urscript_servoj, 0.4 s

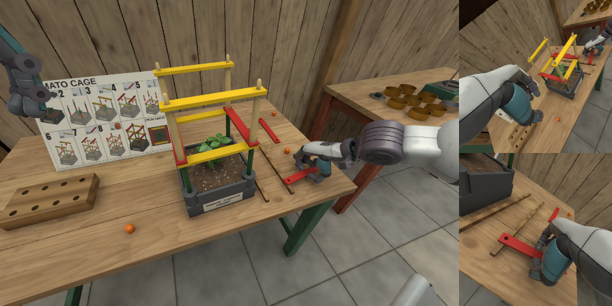R joints 120 114 -105 138 52 -41 46, 453 -491 7, 3 8 -100, 99 -11 2, 7, tips 24 37 133, 27 75 135, 9 54 82. L joints 138 52 -60 131 99 -84 39, 520 77 395, 0 0 -100, -71 70 0, 36, tips 21 -30 153, 34 -86 154, 9 -86 155. Torso joints 280. Base. Head -32 43. Camera 248 -44 494, 62 -39 -68, -53 -85 0
servoj([2.0900, 1.9984, -1.8398, 2.4023, 0.9077, -0.7130, 0.8031]) # right
rq_move(239) # right
set_thumb([0.024, 0.037, 0.133]) # right
set_index([0.027, 0.075, 0.135]) # right
set_middle([0.009, 0.054, 0.082]) # right
servoj([2.4047, 0.9142, -1.0549, 2.2906, 1.7233, -1.4727, 0.6855]) # left
rq_move(178) # left
set_thumb([0.021, -0.030, 0.153]) # left
set_index([0.034, -0.086, 0.154]) # left
set_middle([0.009, -0.086, 0.155]) # left
set_torso([0.280])
set_base([0.000, 0.000, 0.0000])
set_head([-0.5635, 0.7536])

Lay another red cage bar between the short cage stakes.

servoj([2.0704, 2.0234, -1.7242, 2.4242, 1.0267, -0.7628, 0.7447]) # right
rq_move(255) # right
set_thumb([0.025, 0.046, 0.130]) # right
set_index([0.029, 0.066, 0.131]) # right
set_middle([0.009, 0.056, 0.079]) # right
set_base([0.000, 0.000, 0.0002])
set_head([-0.5610, 0.7531])
